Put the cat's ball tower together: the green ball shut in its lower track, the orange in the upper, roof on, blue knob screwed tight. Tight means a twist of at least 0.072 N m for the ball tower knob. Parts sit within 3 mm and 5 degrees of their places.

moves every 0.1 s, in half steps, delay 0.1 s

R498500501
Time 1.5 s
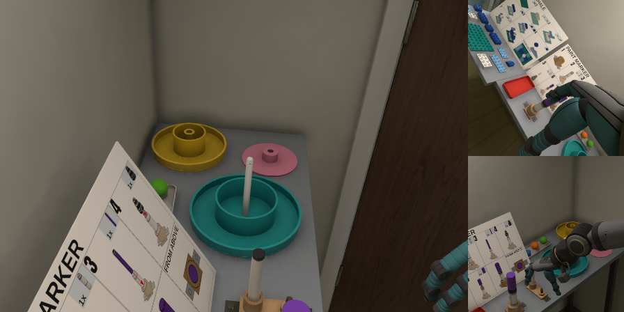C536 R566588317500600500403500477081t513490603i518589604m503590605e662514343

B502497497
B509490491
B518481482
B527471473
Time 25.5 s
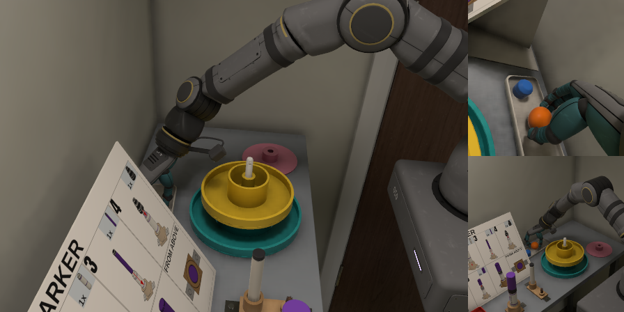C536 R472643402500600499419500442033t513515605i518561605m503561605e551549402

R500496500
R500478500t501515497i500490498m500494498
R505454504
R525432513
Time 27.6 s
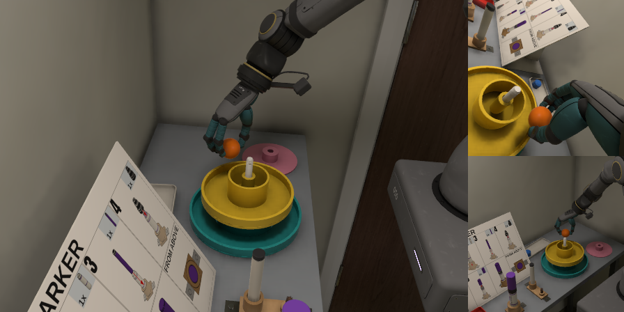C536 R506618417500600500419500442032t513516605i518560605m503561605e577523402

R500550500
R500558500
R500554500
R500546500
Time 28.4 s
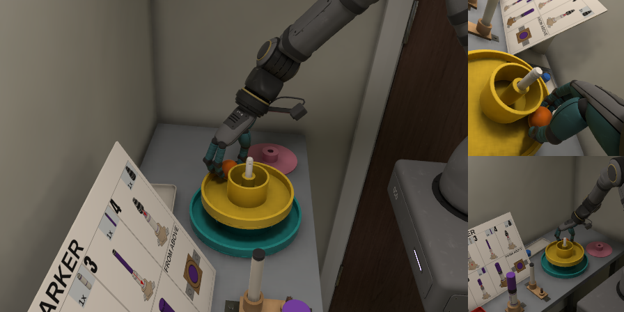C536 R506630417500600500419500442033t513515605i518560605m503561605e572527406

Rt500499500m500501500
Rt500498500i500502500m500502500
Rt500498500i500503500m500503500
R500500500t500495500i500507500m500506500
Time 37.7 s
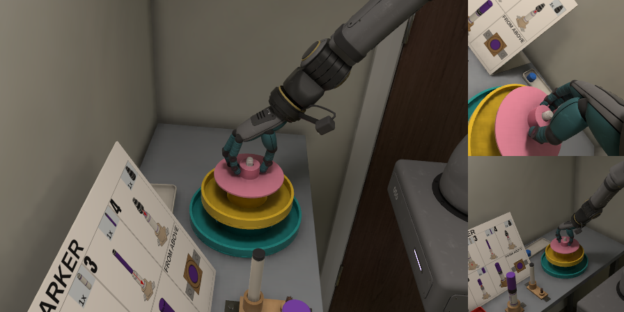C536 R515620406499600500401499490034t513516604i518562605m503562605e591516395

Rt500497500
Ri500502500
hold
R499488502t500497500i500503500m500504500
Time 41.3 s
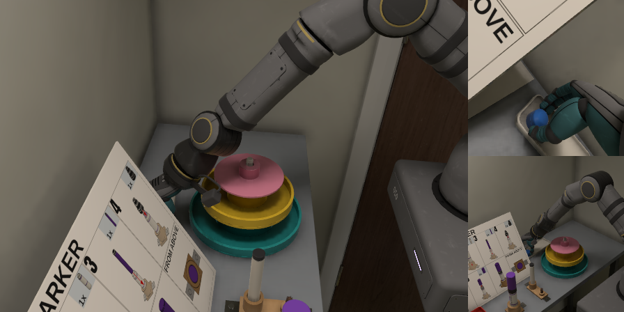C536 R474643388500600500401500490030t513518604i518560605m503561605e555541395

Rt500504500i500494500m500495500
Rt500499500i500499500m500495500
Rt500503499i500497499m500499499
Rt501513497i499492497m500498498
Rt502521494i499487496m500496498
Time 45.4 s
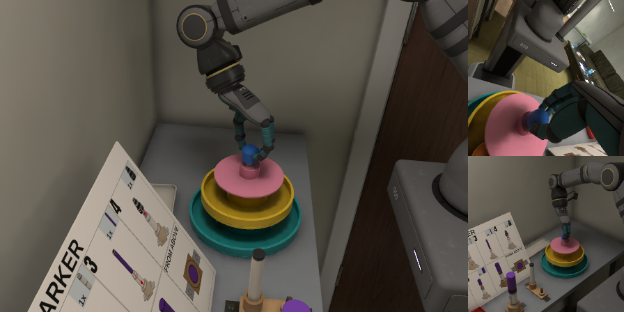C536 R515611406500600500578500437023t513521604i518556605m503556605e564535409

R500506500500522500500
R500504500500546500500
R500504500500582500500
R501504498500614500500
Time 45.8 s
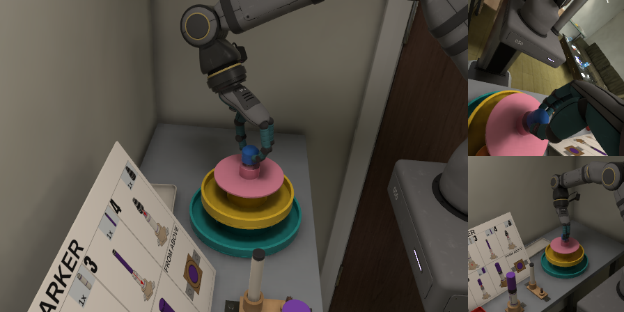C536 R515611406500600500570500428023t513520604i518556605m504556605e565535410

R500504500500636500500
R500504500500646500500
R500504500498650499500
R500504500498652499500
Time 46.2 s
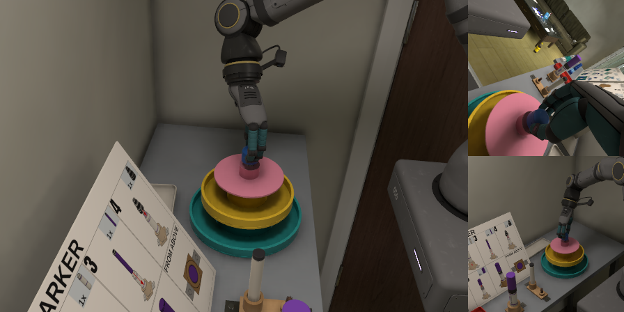C536 R515611406499600501500501400023t513520604i518555605m504555605e576526410

R500504500497652500500
R500504500498652499500
R500506500500652500500
R500506500500648500500
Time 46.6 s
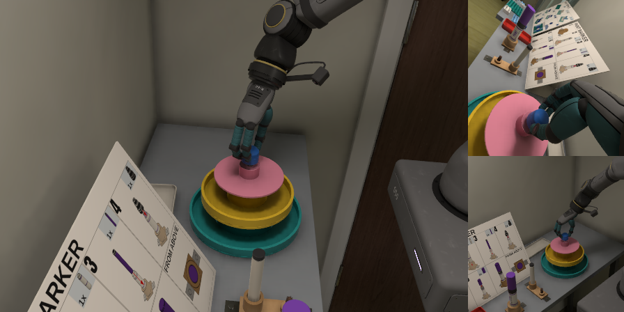C536 R514612406500600500436500423023t513520604i518555605m504555605e585519405

R500506500500628500500
R502504501499604502500
R502506501500584500500
R502506501500574500500
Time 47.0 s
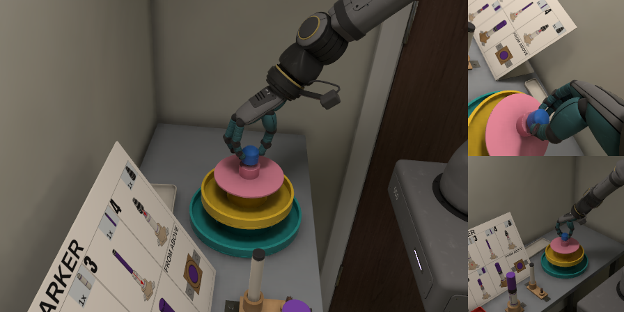C536 R514612406500600500401500483023t513520604i518555605m503556605e597515394

R502506501500564500500
R500504500500552500500
R500504500500540500500
R498504499499534502500
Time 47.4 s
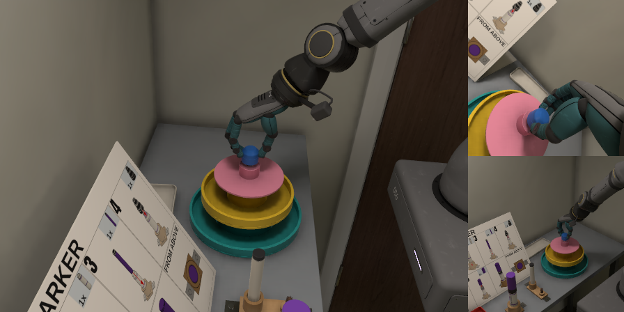C536 R514612406500600501401500513023t513521604i518556605m503556605e599514392

R498506499499530502500
R498506499500530500500
R500504500500530500500
R500504500500530500500
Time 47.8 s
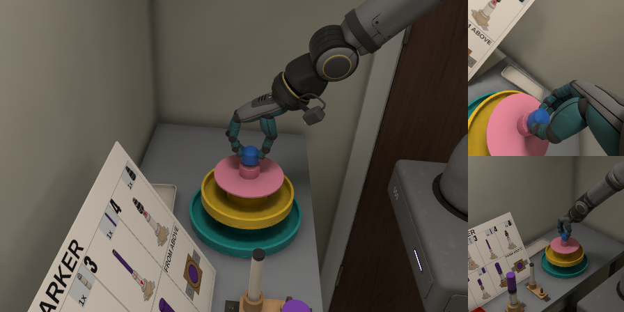C536 R514612406500600500404500528023t513521604i518556605m503557605e599514391

R499504502500530500500
R499504502500530500500
R499504502500542500500
R499504502500574500500
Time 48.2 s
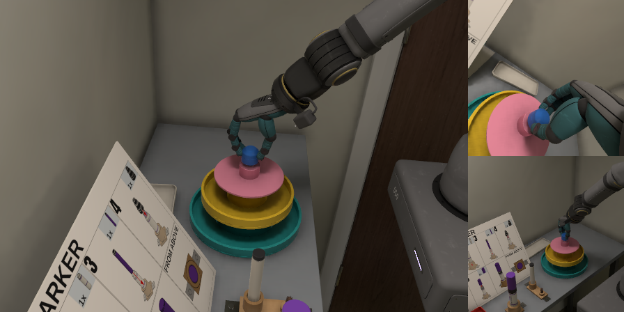C536 R514612406500600500409500541023t513521604i518556605m503557605e598514390

R497504503500608500500
R497504503500634500500e430516468
R497504503502646501500
R499504502503650500500
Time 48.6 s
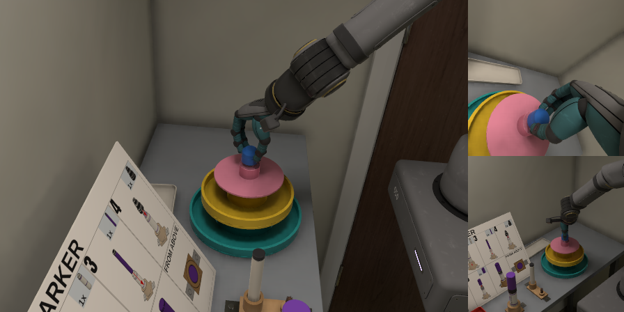C536 R514612406500600499451501587023t513521604i518556605m503556605e590516387

R499506502501650498500
R500506500501650498500
R500506500501650498500
R500506500501650498500
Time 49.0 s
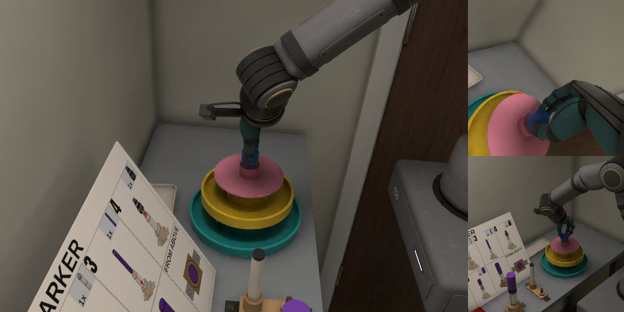C536 R514612406499600500527500596023t513521604i518555605m503556605e576522382

R500506500498642499500
R500506500498622499500
R500504500498594499500t501513497i500492498m500496498
R498502499500558500500t500502500i500499500m500499500
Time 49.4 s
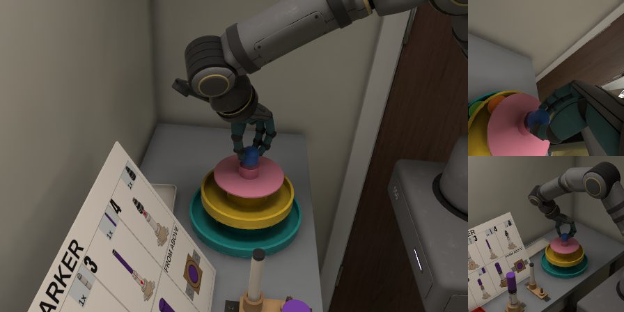C536 R514612407500600500578500563023t513521604i518555605m503556605e566529382

R498500499t500499500i500501500m500501500
R498500499500512500500t500498500i499501500m500501500
Rt500498500i499501500m500502500
Rt500497500i500502500m500502500
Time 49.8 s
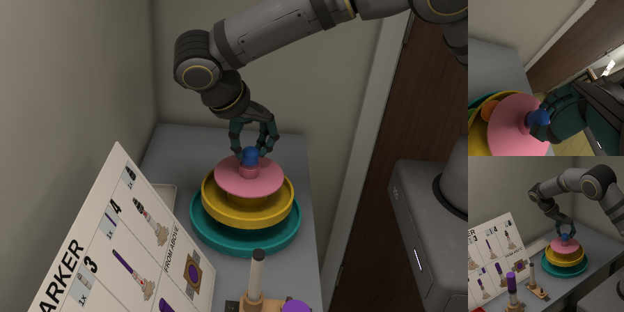C536 R514612406500600500588500548027t512519604i518558605m503558605e563532383

Rt500494500i500507500m500507500
Ri500508500m500507500
Rt501497500i500506500m500505500
Ri500502500
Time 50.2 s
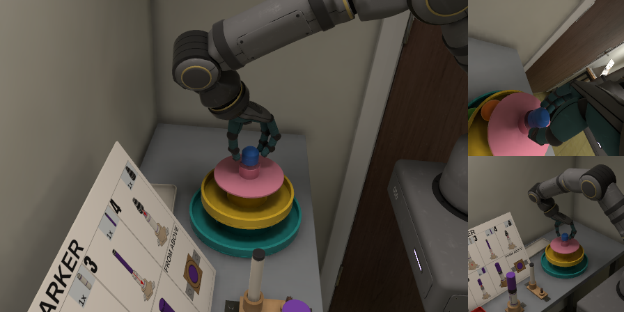C536 R514612406500600500588500547039t512514604i518566605m503565605e563532383

R500500503500484500500
R500498503500440500500i500499500
R500498503500396500500
R502498501500364500500
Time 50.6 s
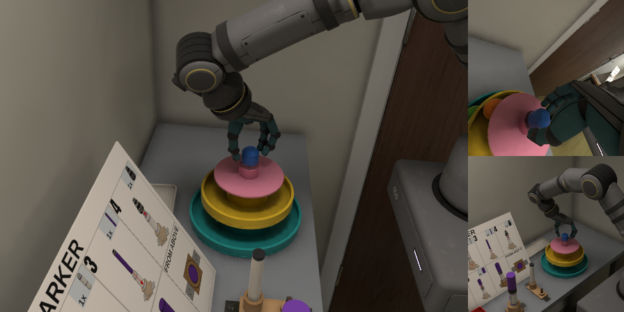C536 R514612407500600500575500566039t513513604i518565605m503565605e566529382

R501498498500350500500
R501498498500344500500
R501498498501342498500
R500498497501342498500
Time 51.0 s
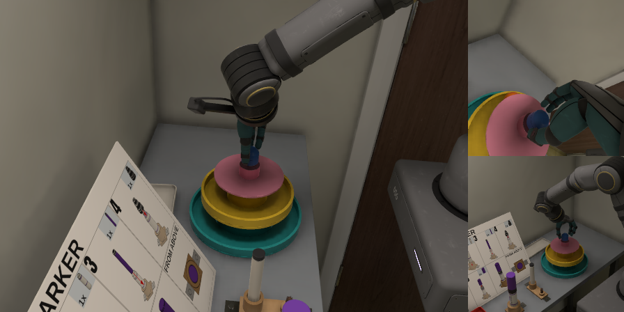C536 R514612407500600500506500600039t513513604i518565605m503565605e580520383

R501500496500342500500
R501500496500342500500
R502500494500356500500
R503498497502390501500
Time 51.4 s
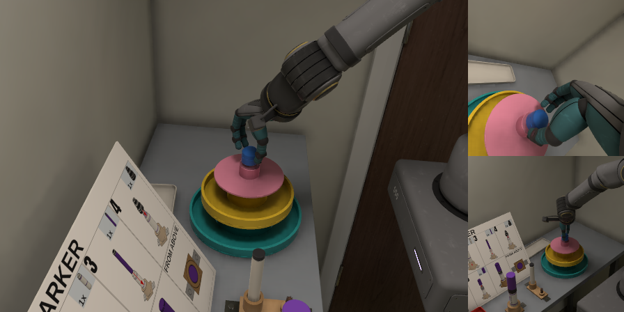C536 R514612406501600500431500572039t513513604i518565605m503565605e594515388

R501498498499426502500
R500498500499450502500
R499500502499462502500
R499500502500468500500
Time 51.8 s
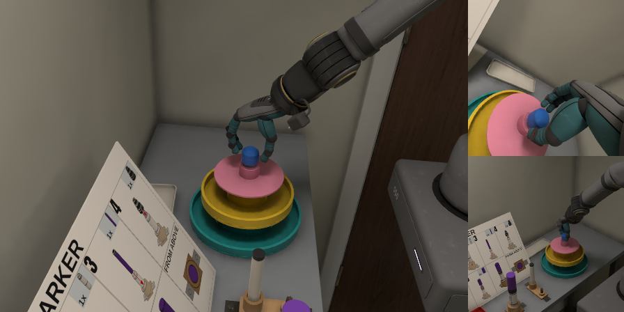C536 R514612406500600500410500543039t513513604i518565605m503565605e598514390

R499500502500470500500
R500500500498470499500
R499500502500468500500
R499500502500468500500
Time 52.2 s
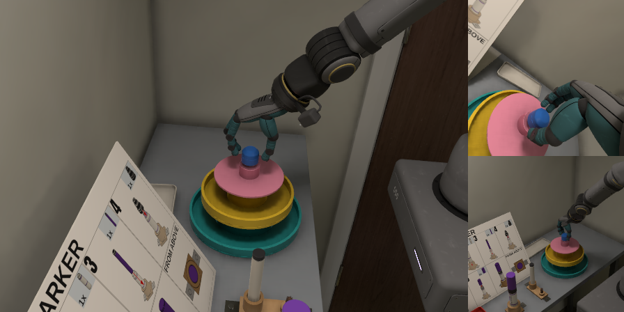C536 R515612406501600500404501528039t513513604i518565605m503565605e599514391

R497500503500466500500
R499500502500462500500
R499498502499458502500
R497498500500456503500
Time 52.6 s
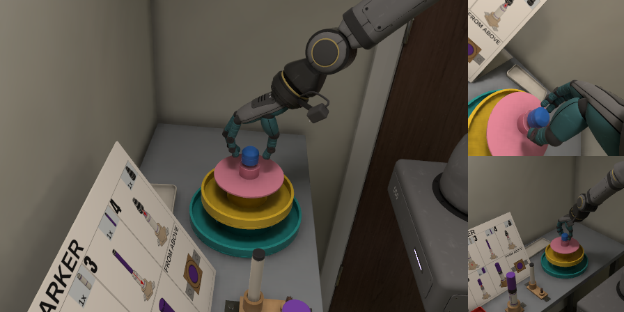C536 R515612406501600500401501510039t513513604i518565605m503565605e598514392

R496496499500454503500
R496496499500454503500
R497498500499454502500
R498498499499438502500
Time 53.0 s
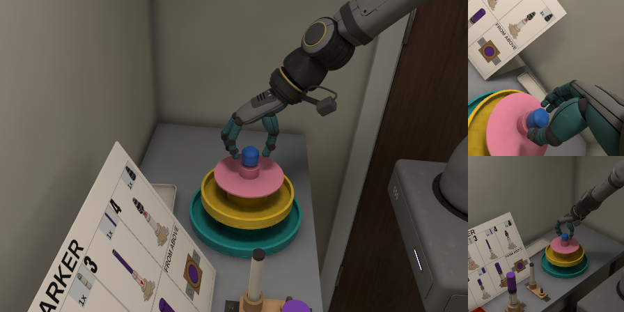C536 R514612406500600500401500486039t513513604i518565605m503565605e596514393

R500500500500408500500
R500500500500378500500
R502500501500356500500
R503500503498346499500
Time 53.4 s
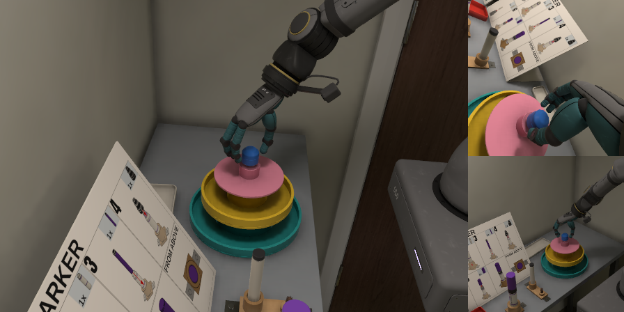C536 R514612405500600501423500437039t513513604i518565605m503565605e589517399

R505500504498344499500
R505500504498342499500
R503502505498342499500
R502502504500348497500
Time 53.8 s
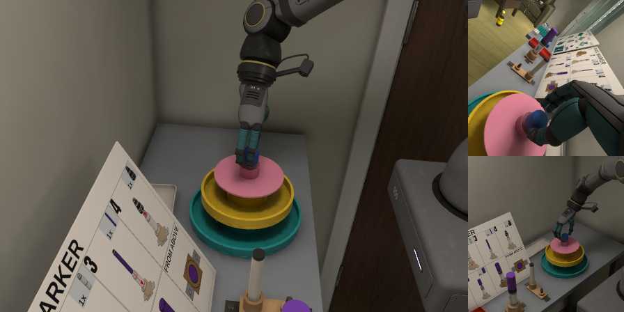C536 R515612405499600500484500401039t513514604i518565605m503565605e579522404

R502502504501362498500
R500500503501382498500
R502500501501404498500
R500498503501426498500t500505500i500495500m500495500
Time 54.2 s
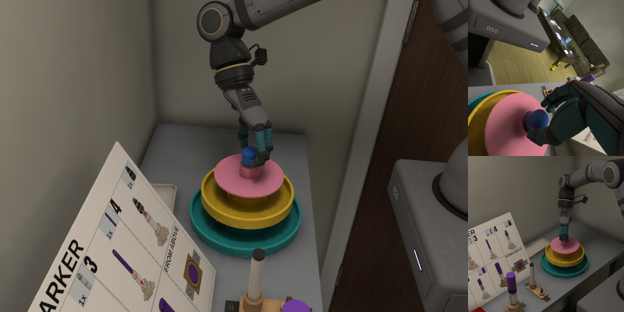C536 R515612406499600500558500419039t513514604i518565605m503565605e566532407

R500500500500448500500t500510500i500489500m500489500
R499500502500466500500t500506500i500496500m500498500
Rt500499500i500499500m500499500
Ri500497500m500496500
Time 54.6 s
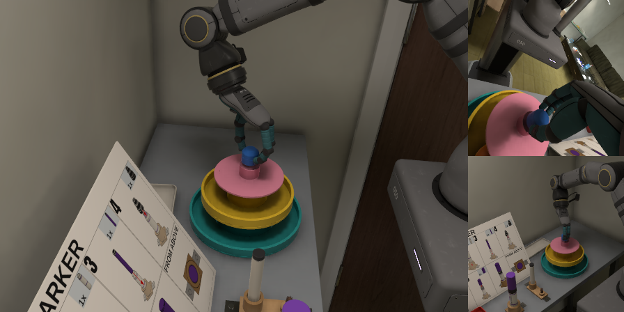C536 R515612406500600500575500434028t513518604i518558606m503559605e564534406

Rt500510498i500491498m500494499
Rt501522494i499484495m501491497
R500498500t502527492i499483494m501492497
hold
Rt502526491i500483494m500493497
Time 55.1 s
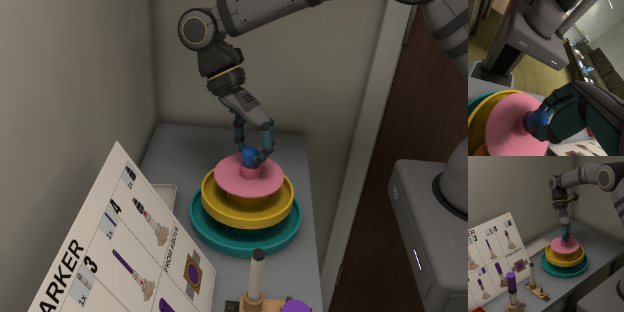C536 R515612406500600500576500436023t513520604i517555605m504555605e563534406

Rt502524492i500484494
Rt502523493i499485495m500494498
R501500498500502500500t502522493
R501500498500520500500t502519494i499487496m500495498
